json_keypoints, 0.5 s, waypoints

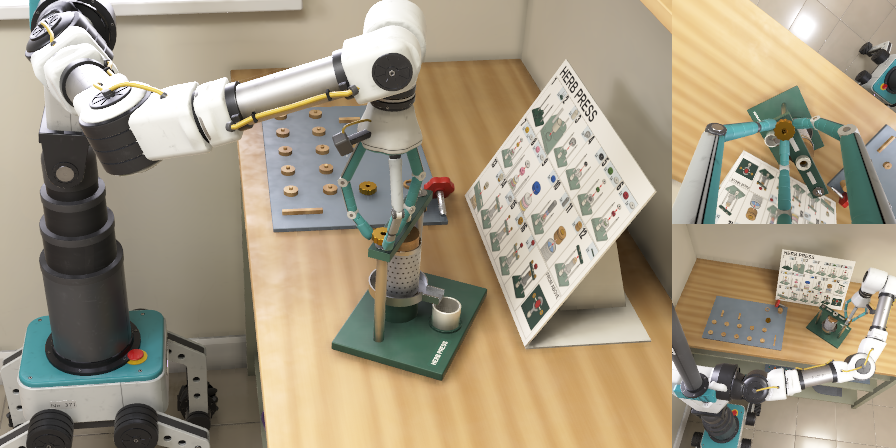R 498 -604 199, 0 0 -100, -7 100 0, 26, tips 0 -19 199, 17 11 200, -16 10 199. Base. Camera 272 -1814 1025, 11 83 -55, 99 -12 2
{"arm": {"points": [497.9, -604.3, 319.3, 499.4, -627.0, 199.3, 496.3, -581.1, 199.4], "thumb": [0.0, -19.3, 199.1], "index": [17.4, 10.8, 199.6], "middle": [-15.5, 9.8, 199.0]}, "base": [0.0, 0.0, 0.000]}

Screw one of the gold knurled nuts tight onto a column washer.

{"arm": {"points": [497.1, -604.3, 320.8, 482.7, -609.8, 200.8, 511.5, -598.4, 200.8], "thumb": [0.0, -2.8, 194.6], "index": [-4.7, -3.2, 190.4], "middle": [4.2, -2.9, 190.9]}, "base": [-0.1, -0.1, 0.000]}
